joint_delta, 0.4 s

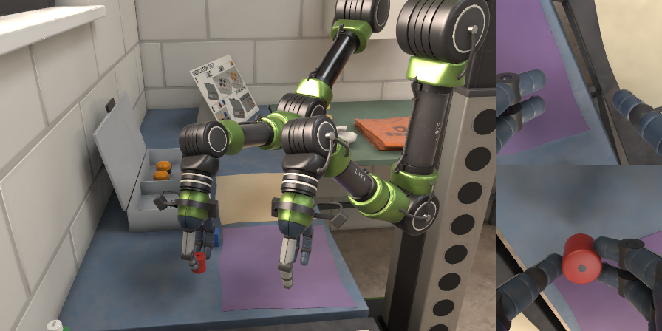R joints -46 46 56 18 -65 152, 552 304 84, 0 0 -100, -32 -95 0, 21, tips 0 -19 145, 12 19 147, -12 19 146. L joints 23 -4 138 -26 -100 -151, 376 398 119, 0 0 -100, 43 90 0, 52, tips 0 35 146, 12 -34 146, -12 -34 146. Torso joints 568. Base. Camera 502 1003 594, -7 -91 -41, -100 8 -1

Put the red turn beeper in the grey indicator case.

R539432681479399550485t500512496i500489496m500491497 L499500500500500500501t500500500i500499500m500500500 B500500500
